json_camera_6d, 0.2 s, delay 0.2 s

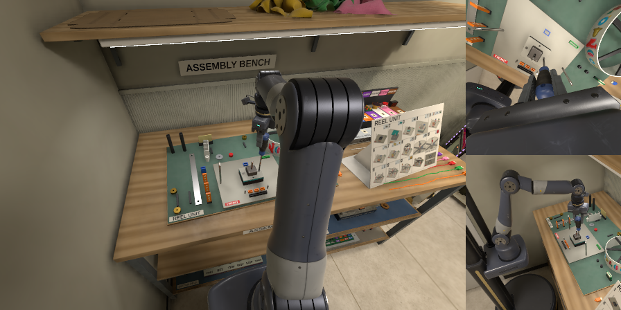R 108 -54 720, 1 72 69, 44 -62 64, 31. Base. Camera 688, 0 -72 -70
{"arm": {"position": [0.108, -0.054, 0.720], "rotation": [-0.896, -0.305, 0.323, 0.444, -0.624, 0.643], "gripper": 0.031}, "base": [0.000, 0.000, 0.000]}

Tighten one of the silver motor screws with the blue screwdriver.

{"arm": {"position": [0.112, -0.054, 0.727], "rotation": [-0.310, -0.656, 0.688, 0.951, -0.213, 0.225], "gripper": 0.022}, "base": [0.000, 0.000, 0.000]}
